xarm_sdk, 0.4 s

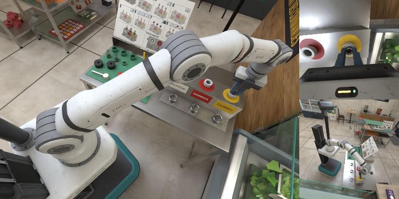R 712 -294 168, 0 -1 -100, 32 -95 1, 20. Base. Camera 124 -259 687, 41 32 -85, 72 -69 9
arm.set_servo_cartesian([711.6, -294.5, 168.1, 179.7, 0.4, 18.9])
arm.set_gripper_position(153)
base.move(0.0, 0.0, 0.0)

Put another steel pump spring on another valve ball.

arm.set_servo_cartesian([711.3, -294.2, 169.5, 179.7, 0.4, 18.9])
arm.set_gripper_position(230)
